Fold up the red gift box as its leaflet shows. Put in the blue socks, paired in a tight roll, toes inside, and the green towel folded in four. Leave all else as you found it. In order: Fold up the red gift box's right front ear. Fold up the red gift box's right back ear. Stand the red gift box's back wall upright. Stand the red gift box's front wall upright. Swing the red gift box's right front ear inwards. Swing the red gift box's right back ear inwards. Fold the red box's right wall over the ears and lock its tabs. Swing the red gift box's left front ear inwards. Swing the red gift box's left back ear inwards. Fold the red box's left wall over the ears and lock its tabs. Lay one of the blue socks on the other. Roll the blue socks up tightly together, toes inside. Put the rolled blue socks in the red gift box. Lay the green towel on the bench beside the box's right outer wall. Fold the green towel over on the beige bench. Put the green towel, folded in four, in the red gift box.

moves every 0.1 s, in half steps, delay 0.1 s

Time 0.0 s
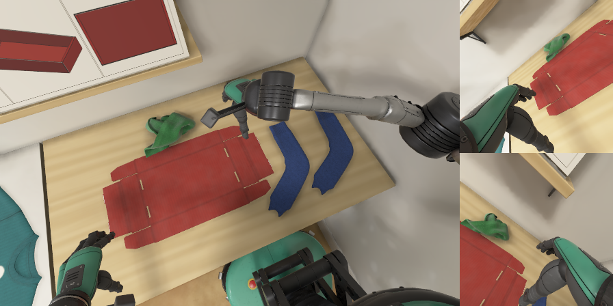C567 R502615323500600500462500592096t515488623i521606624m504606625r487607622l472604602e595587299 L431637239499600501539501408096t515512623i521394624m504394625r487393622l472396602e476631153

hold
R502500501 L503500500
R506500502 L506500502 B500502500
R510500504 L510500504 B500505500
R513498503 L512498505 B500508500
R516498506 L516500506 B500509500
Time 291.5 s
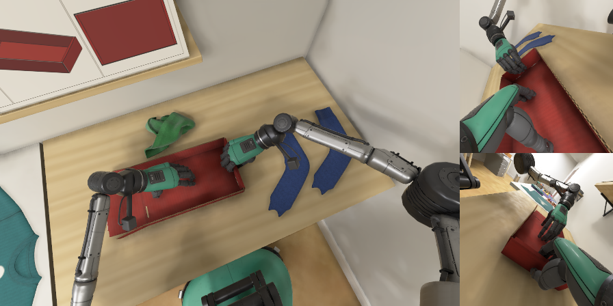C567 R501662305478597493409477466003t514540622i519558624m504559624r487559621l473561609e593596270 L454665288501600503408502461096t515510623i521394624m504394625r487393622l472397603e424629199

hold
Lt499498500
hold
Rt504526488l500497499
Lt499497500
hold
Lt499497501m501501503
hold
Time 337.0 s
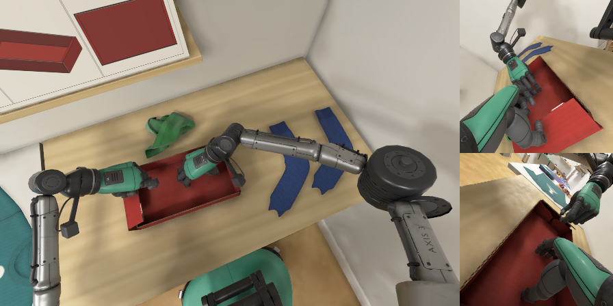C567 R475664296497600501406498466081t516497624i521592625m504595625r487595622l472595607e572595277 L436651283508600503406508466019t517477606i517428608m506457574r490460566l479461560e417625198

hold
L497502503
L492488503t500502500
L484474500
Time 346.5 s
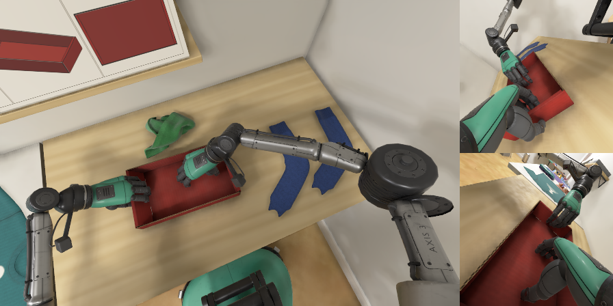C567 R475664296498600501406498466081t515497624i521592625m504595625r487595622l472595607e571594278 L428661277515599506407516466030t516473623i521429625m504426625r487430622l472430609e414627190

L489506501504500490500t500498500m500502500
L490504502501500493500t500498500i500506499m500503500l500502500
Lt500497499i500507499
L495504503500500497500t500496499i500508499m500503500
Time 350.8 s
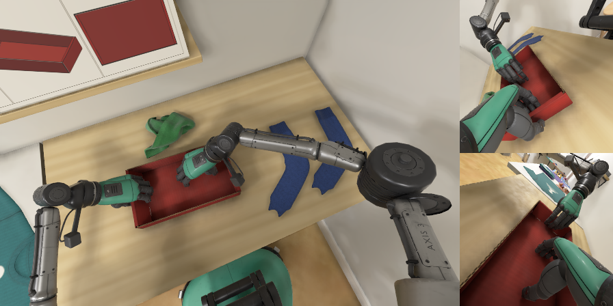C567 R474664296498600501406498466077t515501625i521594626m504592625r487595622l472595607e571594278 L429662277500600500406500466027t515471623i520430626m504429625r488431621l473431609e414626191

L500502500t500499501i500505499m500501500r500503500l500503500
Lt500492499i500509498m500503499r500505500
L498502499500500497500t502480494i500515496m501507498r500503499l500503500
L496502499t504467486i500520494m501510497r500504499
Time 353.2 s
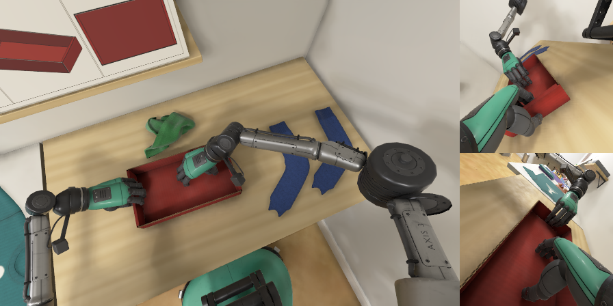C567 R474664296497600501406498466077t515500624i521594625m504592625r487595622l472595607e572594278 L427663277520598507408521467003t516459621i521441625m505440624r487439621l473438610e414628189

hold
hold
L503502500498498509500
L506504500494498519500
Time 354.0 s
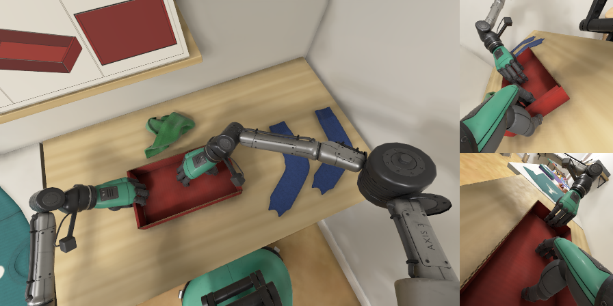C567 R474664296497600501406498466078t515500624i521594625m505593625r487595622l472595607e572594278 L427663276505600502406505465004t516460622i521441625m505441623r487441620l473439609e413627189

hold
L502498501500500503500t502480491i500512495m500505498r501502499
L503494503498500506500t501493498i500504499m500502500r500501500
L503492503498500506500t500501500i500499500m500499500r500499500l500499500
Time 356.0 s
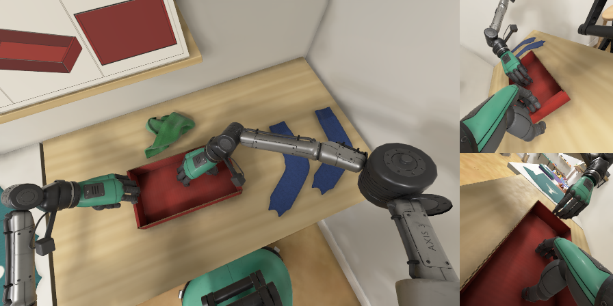C567 R474664296497600501406498466078t515500624i521594625m504593625r487595622l472595607e572594278 L424651274501600501406501465028t515475624i521432625m504432624r488431622l473429609e410623190

Li501499500
Lm499497502
Li501498500m499496502
Li500498501
L496520499m499495503
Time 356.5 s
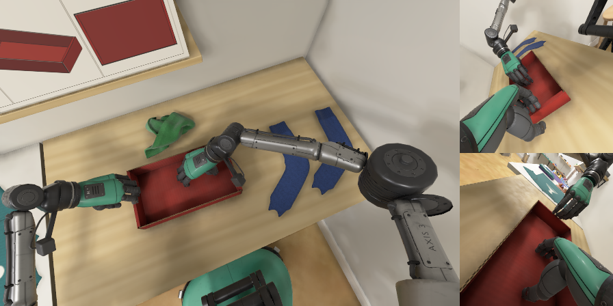C567 R474664296497600501406498466078t514500624i521594625m504594625r487595622l472595607e572594278 L424651275501600501406502465028t515475624i521432625m504433624r488431622l473429609e410623190

R499502502t501505501i500495501m500498500r500492500l500494502 Lt500504500i500494501m499491503r500496500l500496500
R497490503t501518501i500489501m500495500 L498510499t500506500i500491501m499488503r500495500l500494500
R493474505t502533498i499482500m500491500 L498500499t500505500i500491501m499487503
R492462506t503540493i499479498m500489499 L503490500i501492501m499488503r500498500
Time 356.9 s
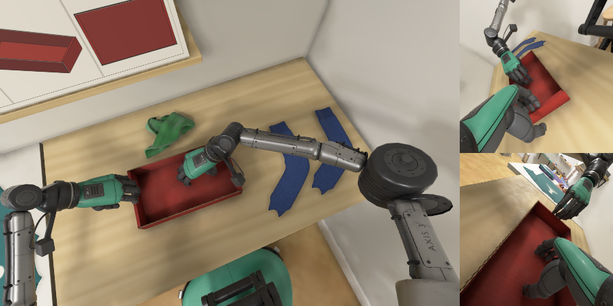C567 R474663296498600501406498466063t515510625i521586626m504590625r487588622l473586610e572594278 L423651274501600501406501465036t515479624i521427625m504430624r488427622l473424609e410623190

R496460505t503535489i500478496m500484498r500494500l499497499 L507480498i500499500
R502454501500502500500t499489501i501500500m500499500r500498500l499501499 L515472492499494502500i500503500m501500500
R503446500500504500500i501506501m500498501r500494500l500498499e510470504 L523468486500488500500m501506498
R503438500500508500500t498479506i500507502r500494500l500494499e514464505 L534466476500482500500
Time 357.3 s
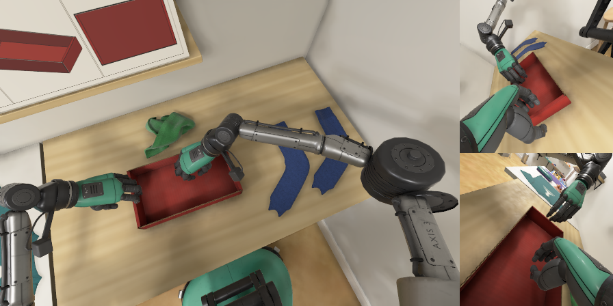C567 R473654297498600501406498467024t517535621i521569624m504580625r487584622l472585610e572591278 L425647273500600500407500463044t515481624i521424626m504420627r488425622l473423609e409623190

R503440503498508499500t499491502i500502501m500494501r500492500l500494500 L535470475500480500500m500504499
R504462501498506499500m500495500l500495500 L523482483
R502486501t500498500i500501500
hold
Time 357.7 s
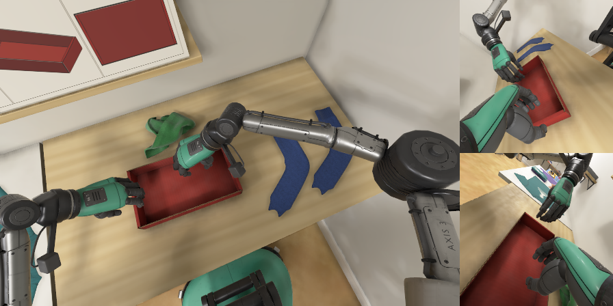C567 R474644297498600500404498471040t515520625i521574626m504575626r487576622l472578609e575585279 L431642270500600500412500453041t515481624i521425626m504426625r488425622l473423609e409625185

hold
hold
B500499500
B500492500
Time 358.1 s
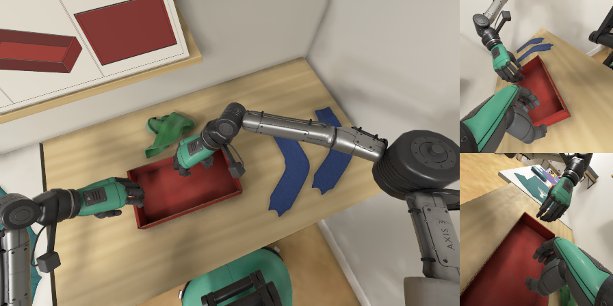C567 R474645297498600500404498471040t515519624i521574625m504574625r487575622l473577609e575585279 L431642270500600500411500454041t515481624i521425626m504426625r488425622l473423609e409625185

B500480500
B500466500
B500454500
B500446499
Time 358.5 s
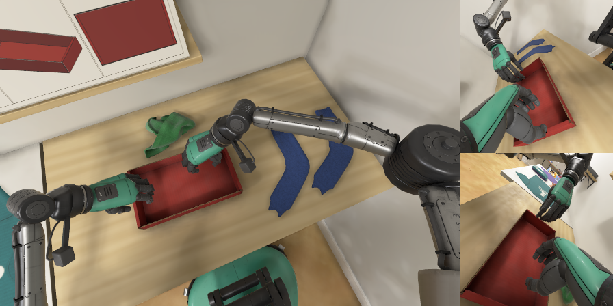C567 R482645300499600500404499471040t515519624i521574625m504574625r487575622l473577609e581585282 L439642273501600500411501454041t515481624i521425626m504426625r488425622l473423609e416625187

B500444499
R500498500 B500447500
B500454500
B500464500
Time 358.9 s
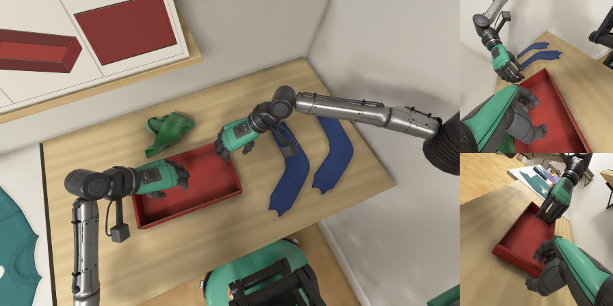C567 R504645309498600500404498471040t515519624i521574625m504574625r487575622l473577609e602585290 L461642282500600500411500454041t515481624i521425626m504426625r488425622l473423609e436625196

B500478500
hold
hold
hold
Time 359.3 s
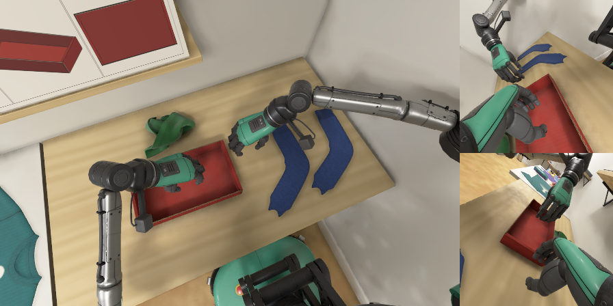C567 R511645312498600500404498471040t515519624i521574625m504574625r487575622l473577609e611585294 L468642285500600500411500454041t515481624i521425626m504426625r488425622l473423609e445625200

hold
hold
hold
R498498499
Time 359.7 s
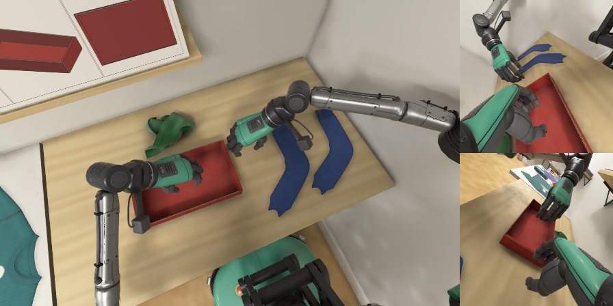C567 R511645312498600500404498471040t515519624i521574625m504574625r487575622l473577609e611585294 L467642285500600500411500454041t515481624i521425626m504426625r488425622l473423609e445625200

R493496496
R490492496502500501500e496514499
R486490498503502503500e497524497
R483488498503504505500e495530496
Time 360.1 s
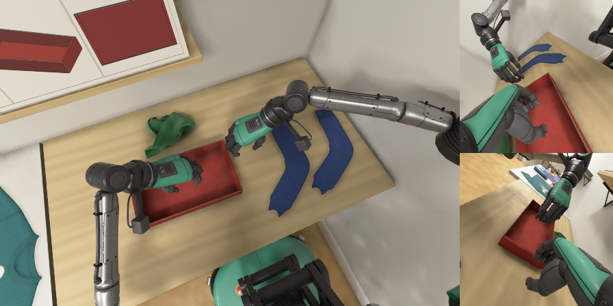C567 R509644312498600501404498471040t515519624i521574625m504574625r487575622l473577609e611586294 L467642285500600500411500454041t515481624i521425626m504426625r488425622l473423609e445625200

R480482501503506505500e494534495
R479476506505510507500e494540492
R481476513505514507500e494546489
R487474524505518507500e495550485
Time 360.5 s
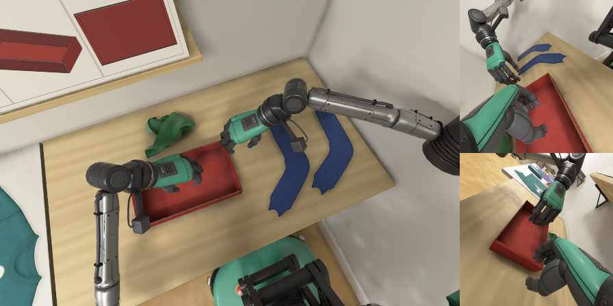C567 R505640313494600504403495476040t515519624i521574625m504574625r487575622l473577609e610593293 L467642285500600500411500454041t515481624i521425626m504426625r488425622l473423609e445625200

R497472534505524507500e497556482
R507472546503532508500e498560477
R522476557503538508500e502562473
R539480568502546507500e505560467
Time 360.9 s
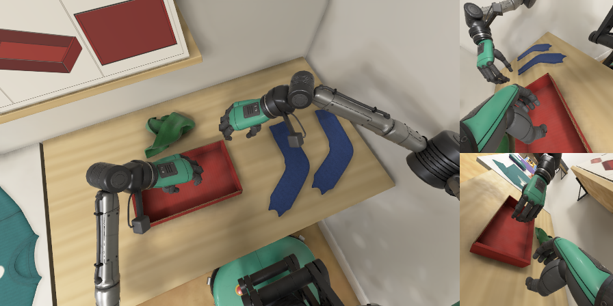C567 R504634321489599508401489495040t515519624i521574625m504574625r487575622l473577609e609604289 L467642285500600500411500454041t515481624i521425626m504426625r488425622l473423609e445625200

R558488577500552506500e508562464
R579498583497558503500e509560460
R599512584496562502500e511560457
R617520581493564502500e514554454
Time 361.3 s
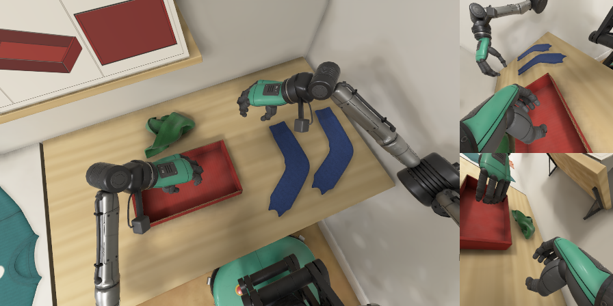C567 R517632337488599510406486531040t515519624i521574625m504574625r487575622l473577609e610616282 L467642285500600500411500454041t515481624i521425626m504426625r488425622l473423609e445625200

R632530573491566498500e515550452
R643536561490566496500e515544452
R645542547490564494500e514540454
R644544536490558494500e515534455
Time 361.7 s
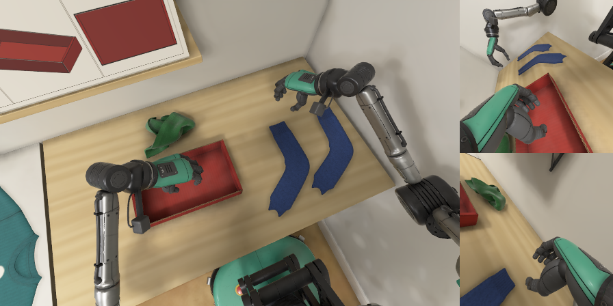C567 R545638352492599508430489571040t515519624i521574625m504574625r487575622l473577609e613626273 L467642285500600500411500454041t515481624i521425626m504426625r488425622l473423609e445625200

R635542522490552494500e513528461
R623540512491546492500e512524465
R602534504492540493500e509518471
R577524501495530493500e508512478
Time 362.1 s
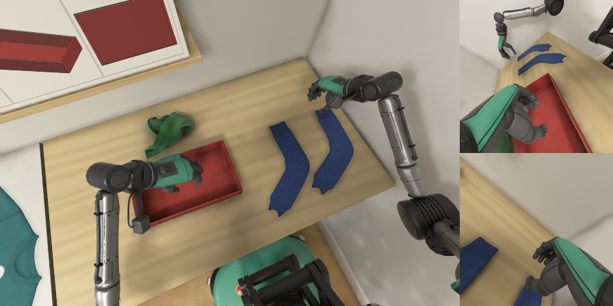C567 R572647356497600502460497591040t515519624i521574625m504574625r487575622l473577609e616633264 L467642285500600500411500454041t515481624i521425626m504426625r488425622l473423609e445625200

R549514498497518495500e505506486
R524506497498508496500
R508500499
hold
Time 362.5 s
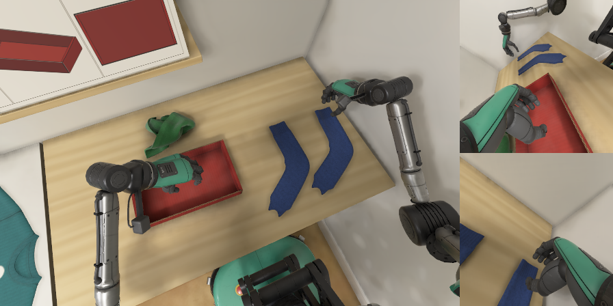C567 R581650356500600500471500596040t515519624i521574625m504574625r487575622l473577609e617634260 L467642285500600500411500454041t515481624i521425626m504426625r488425622l473423609e445625200

R497500500500500500500
hold
L511498499500498500500
L533498499500496500500
L561498500500492500500
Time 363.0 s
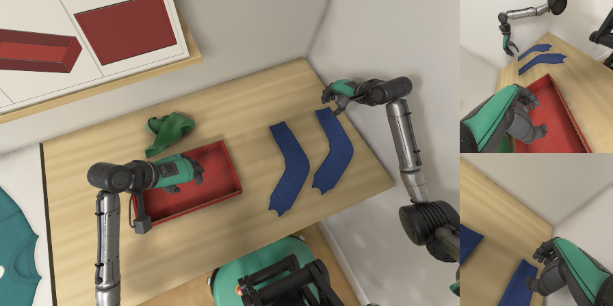C567 R581650356500600500471500596040t515519624i521574625m504574625r487575622l473577609e617634261 L468642285500600500412500453041t515481624i521425626m504426625r488425622l473423609e445625200

L588496500500488500500
L603496500500484500500
L609496500500484500500
L609496503500484500500
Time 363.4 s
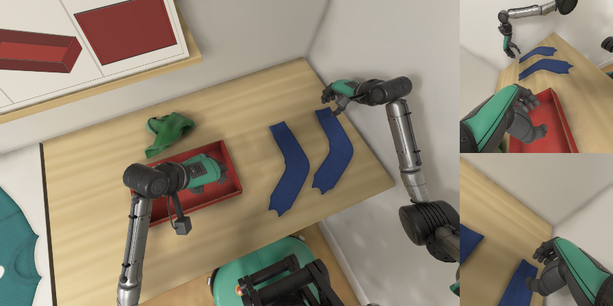C567 R581650356500600500471500596040t515519624i521574625m504574625r487575622l473577609e617634261 L486642285500600500416500445041t515481624i521425626m504426625r488425622l473423609e450629201

L608498504501484498500
L608498507503484500500
L608498507502486501500
L608498510500488500500
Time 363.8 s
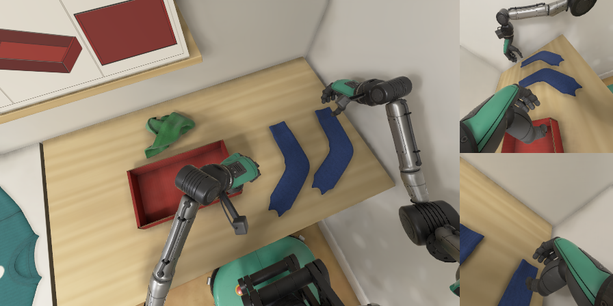C567 R581650356500600500471500596040t515519624i521574625m504574625r487575622l473577609e617634261 L508642287500600500423500436041t515481624i521425626m504426625r488425622l473423609e457633205

L607502511501488498500e562516536
L607504511501488498500e552508538
L607506511501490498500e529488546
L606508513502490501500e522476551
